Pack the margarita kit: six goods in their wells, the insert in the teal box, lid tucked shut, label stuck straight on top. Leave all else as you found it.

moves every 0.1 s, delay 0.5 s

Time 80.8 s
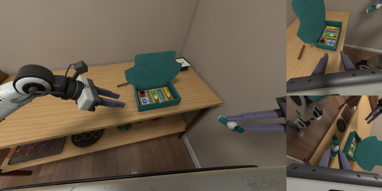C550 R582590288438574525454439565029e620576207 L472590315559574533553495415050e373564253 E496550

hold
R487505518506493498500
R473510535513487496500
R464511542517484496500
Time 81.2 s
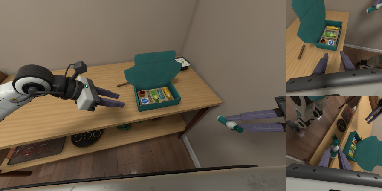C550 R581590288438574524454440565029e621576206 L472590315559574533553495415050e373564253 E496550

R459510543519482497500
R456509541519481498500
R455508538520482497500
R460505532519485493500
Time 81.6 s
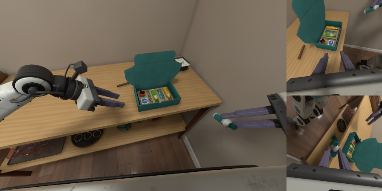C550 R577591293437574525448437558029e622576208 L472590315559574533553495415050e373564253 E496550

R466502526518489488500
R471501524516492487500e497497536
R477499524513495487500e488513537
R481497525511497486500
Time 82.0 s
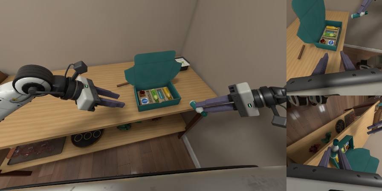C550 R559596311434570526433429523029e628571224 L472590315559574533553495415050e373564253 E496550

R480499531512497483500
R476501539513496480500
R475507544512496477500
R476516545512497476500
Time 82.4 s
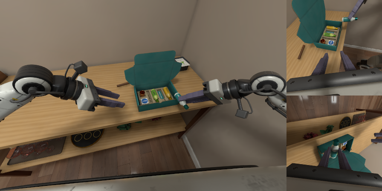C550 R545598323442574533420440494029e629565241 L472590315559574533553495415050e373564253 E496550

R480526538511499478500
R488535525508501484500e469514516
R495532513504501491500e483514502
R499518504
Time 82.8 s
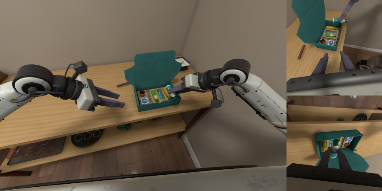C550 R535598338462581545408467481029e617574262 L472590315559574533553495415050e373564253 E496550

hold
R501501499500500500500
hold
hold
